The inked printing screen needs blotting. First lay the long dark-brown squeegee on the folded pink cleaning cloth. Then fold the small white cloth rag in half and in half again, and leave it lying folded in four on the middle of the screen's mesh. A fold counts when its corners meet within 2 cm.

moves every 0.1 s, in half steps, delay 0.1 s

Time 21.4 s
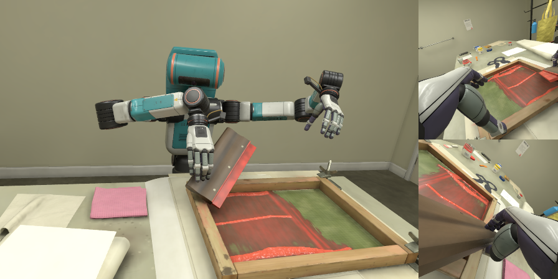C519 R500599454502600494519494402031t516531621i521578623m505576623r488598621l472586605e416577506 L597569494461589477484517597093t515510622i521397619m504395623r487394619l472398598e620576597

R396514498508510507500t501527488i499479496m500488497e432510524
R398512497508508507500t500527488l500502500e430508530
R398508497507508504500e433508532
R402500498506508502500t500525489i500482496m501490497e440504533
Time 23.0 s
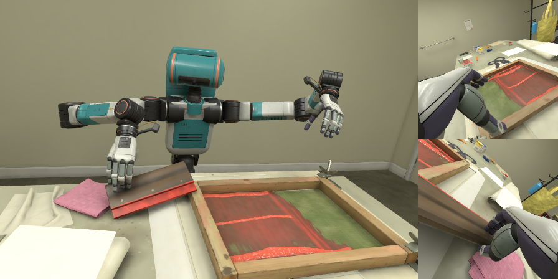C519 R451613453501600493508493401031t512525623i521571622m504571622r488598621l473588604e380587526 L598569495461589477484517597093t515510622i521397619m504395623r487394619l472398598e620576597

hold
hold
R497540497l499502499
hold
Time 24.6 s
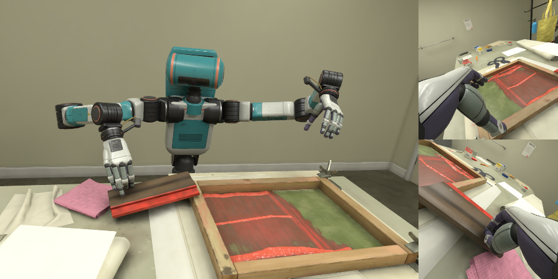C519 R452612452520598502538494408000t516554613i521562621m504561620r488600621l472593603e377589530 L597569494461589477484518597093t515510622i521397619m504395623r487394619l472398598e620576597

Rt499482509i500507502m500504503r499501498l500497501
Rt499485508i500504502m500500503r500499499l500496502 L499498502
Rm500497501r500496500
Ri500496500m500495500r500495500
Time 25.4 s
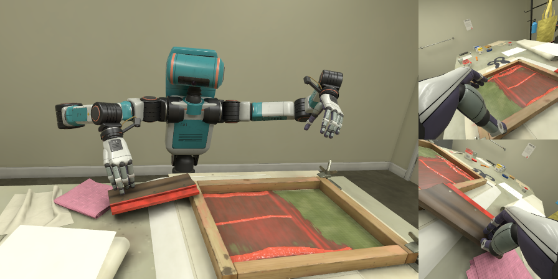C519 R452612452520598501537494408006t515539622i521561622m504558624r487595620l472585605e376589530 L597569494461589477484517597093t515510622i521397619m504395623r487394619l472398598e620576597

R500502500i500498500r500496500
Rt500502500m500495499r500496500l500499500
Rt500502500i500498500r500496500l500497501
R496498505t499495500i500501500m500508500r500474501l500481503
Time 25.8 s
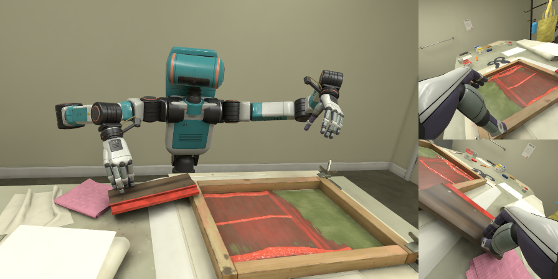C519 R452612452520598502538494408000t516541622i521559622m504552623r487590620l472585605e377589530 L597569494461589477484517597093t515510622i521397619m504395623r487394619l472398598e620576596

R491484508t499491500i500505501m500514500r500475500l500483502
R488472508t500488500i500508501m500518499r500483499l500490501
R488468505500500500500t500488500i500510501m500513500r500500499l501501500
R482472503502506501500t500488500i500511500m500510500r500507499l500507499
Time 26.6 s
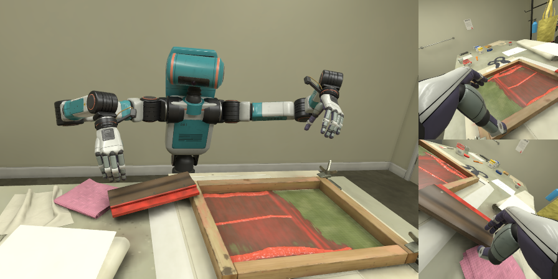C519 R442605454517599500524496403046t515517622i521578623m504578623r487579620l472579607e374587534 L598569495461589477483518597093t515510622i521397619m504395623r487394619l472398598e620576597

R442504506503536508500t500492500l500508498
R441504507503536508500
R444504507504536511500
R445506506504536511500
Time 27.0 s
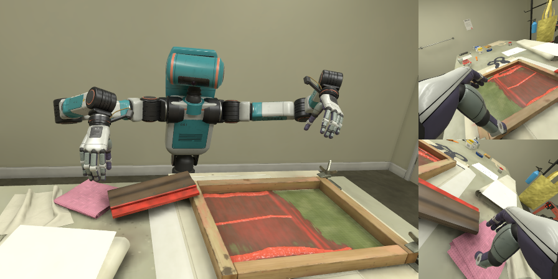C519 R429606455510599499496499400064t515508622i521587623m504587623r487587620l473588605e371586537 L597569494461589477484517597093t515510622i521397619m504395623r487394619l472398598e620576597

R446506504504536511500
R449506504502534510500
R459508505503530508500
R469514505502524507500
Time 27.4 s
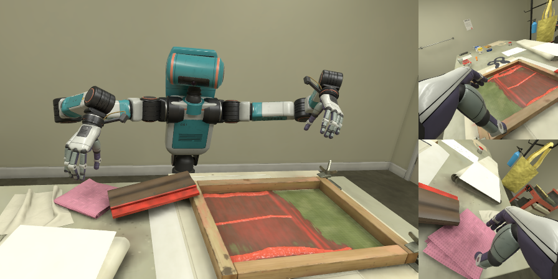C519 R418607456503600499470500405065t515508622i521587623m504587623r487588620l473588604e370586538 L597569494461589477484517597093t515510622i521397619m504395623r487394619l472398598e620576597

R479522503502514504500
R487528502
R494530500
R497530500
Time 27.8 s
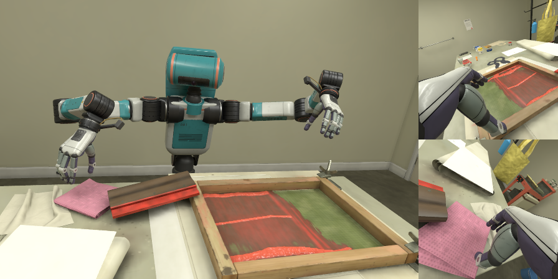C519 R413613457500600500461500408065t515508622i521587623m504587623r487588620l473588604e370588539 L597569494461589477484517597093t515510622i521397619m504395623r487394619l472398598e620576597

R499530502
R500526500 L499500502
Re499496502
hold
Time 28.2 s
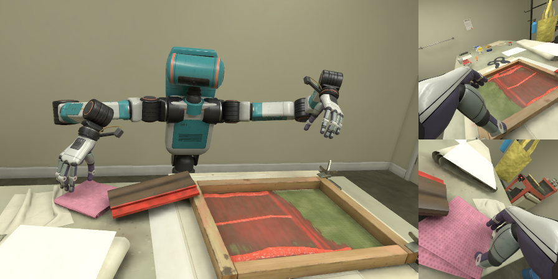C519 R413619457500600500462500408065t515508622i521587623m504587623r487588620l473588604e369589540 L597569494461589477484517597093t515510622i521397619m504395623r487394619l472398598e620576597

hold
R500500503
R500502503
R500506503
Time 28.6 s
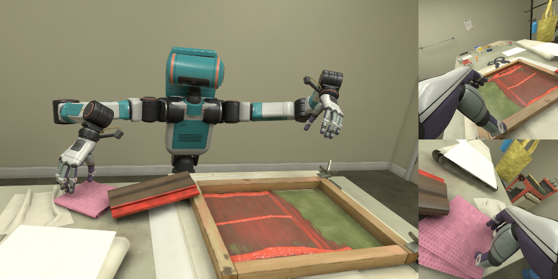C519 R414619457500600500462500408065t515508622i521587623m504587623r487588620l473588604e369588540 L597569494461589477484517597093t515510622i521397619m504395623r487394619l472398598e620576597

R500510503
R502510501 L500498500
R499510502
L498500499
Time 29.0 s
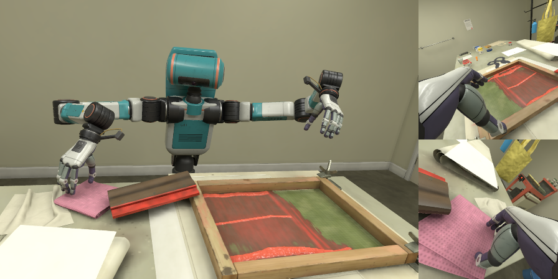C519 R414620457500600500462500408065t514508622i521587623m504588623r487588620l473588604e369589541 L597569494461589477484518597093t515510622i521397619m504395623r487394619l472398598e620576597

R500510500502498501500
R504510498502494501500
R512508495500488500500
R519508490500482500500m501500500
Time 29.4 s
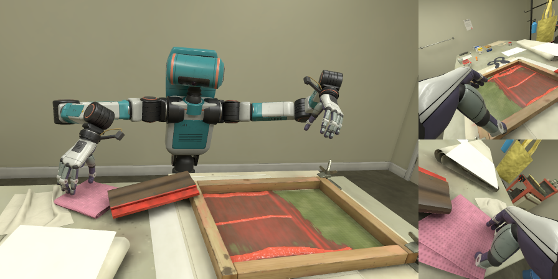C519 R414620457500600500464500407065t514508622i521587623m503588623r487588620l473588604e369589540 L597569494461589477484517597093t515510622i521397619m504395623r487394619l472398598e620576596

R523508488500480500500
R523508488500478500500t503500500
R526508488500476500500t504500500
R526508488500476500500
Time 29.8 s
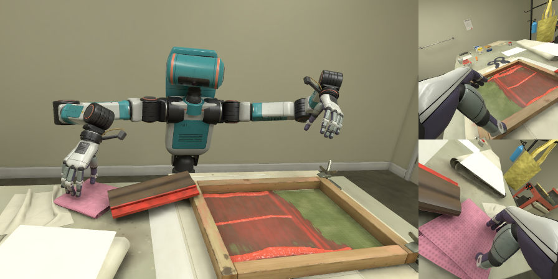C519 R419620454500600500479500402065t512507622i521587623m504587623r487588620l473588604e370589539 L597569494461589477484517597093t515510622i521397619m504395623r487394619l472398598e620576596

R528508489500476500500t505500500
R530506486500474500500
R531508485498474499500t505500501
R531508485498476499500t504500500m500501501
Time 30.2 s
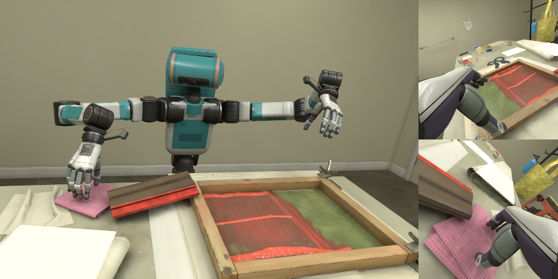C519 R424620452500600500498500400065t515507622i521587623m504587623r487588620l473588604e371589537 L597569494461589477484518597093t515510622i521397619m504395623r487394619l472398598e620576597

R529508485500478500500
R527508487499480502500
R526508491500480500500t501501500m500501500
R521508494500482500500m501502500
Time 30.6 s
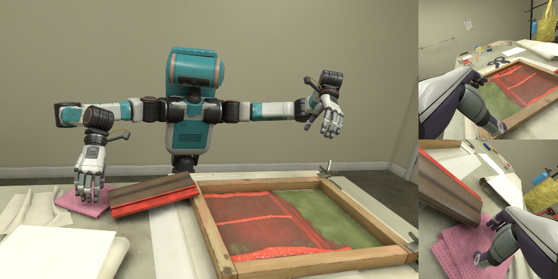C519 R430620449499600500514500401065t518507622i521587623m504587623r487588620l473588604e374589533 L597569494461589477484518597093t515510622i521397619m504395623r487394619l472398598e620576597

R515508495500486500500t500501500
Rt500501500
hold
hold
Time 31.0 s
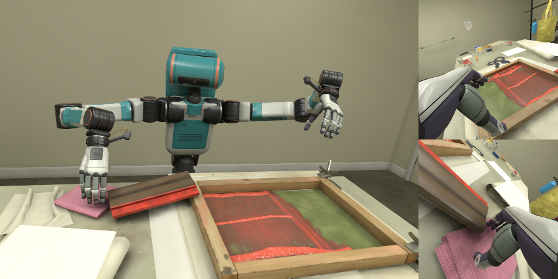C519 R433620448499600500522500402066t516507622i521587623m504588623r487588620l473588604e375590533 L597569494461589477484518597093t515510622i521397619m504395623r487394619l472398598e620576597

R493492502i500501500m500502500r500501500l500501500
R488484505t499500500
R478482507498508499500m500501500r500501500
R470484511498516499500
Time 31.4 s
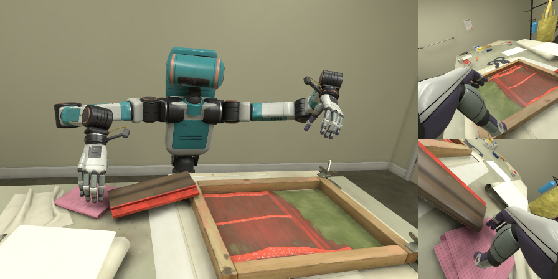C519 R430618449500600500519500402067t516507622i521588623m504589623r487588620l473589604e373589534 L597569494461589477484517597093t515510622i521397619m504395623r487394619l472398598e620576597

R457488516500524500500m500499500
R451494521500530500500
R444496523500534500500
R444498523501536498500
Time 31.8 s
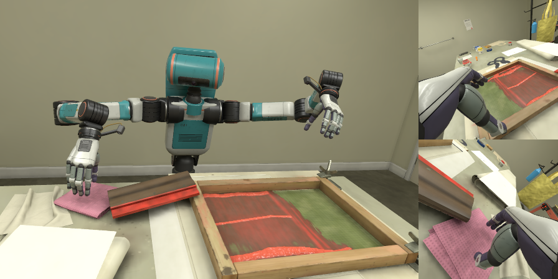C519 R419616453500600500498500400066t515507622i521588623m504589623r487589620l473589604e369589540 L597569494461589477484517597093t515510622i521397619m504395623r487394619l472398598e620576597

R444498523501536498500
R444496523500534500500
R448498521500532500500
R456502518502530501500
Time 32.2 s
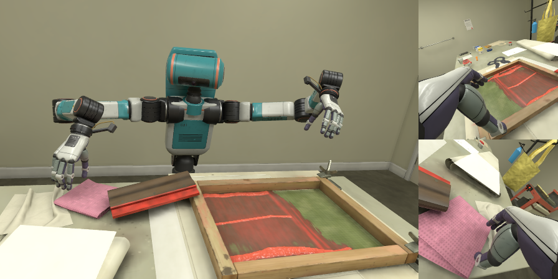C519 R408616457501600499472500404066t515507622i521588623m504588623r487589620l473589604e366589546 L597569494461589477484518597093t515510622i521397619m504395623r487394619l472398598e620576597

R468510512502522501500 L498500499
R479516509500512500500
R490524505
R496528502
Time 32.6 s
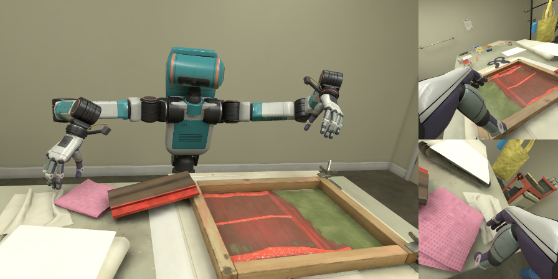C519 R403619459501600500461500408066t515507622i521588623m504588623r487589620l473589604e364589548 L597569494461589477484517597093t515510622i521397619m504395623r487394619l472398598e620576597

R500528500
R503524500
R511514496
R518506494
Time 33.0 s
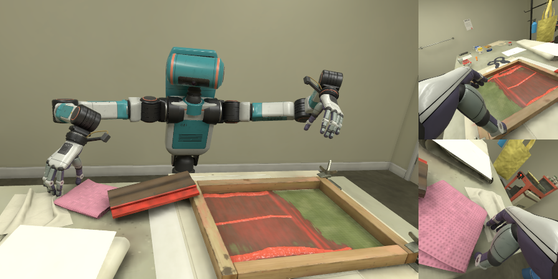C519 R403624459501600500462500408066t515507622i521588623m504588623r487589620l473589604e364590548 L597569494461589477484517597093t515510622i521397619m504395623r487394619l472398598e620576597

R519500490500494500500 L500500500
R519498484500488500500
R517498480500486500500t501499500
R518500479500484500500
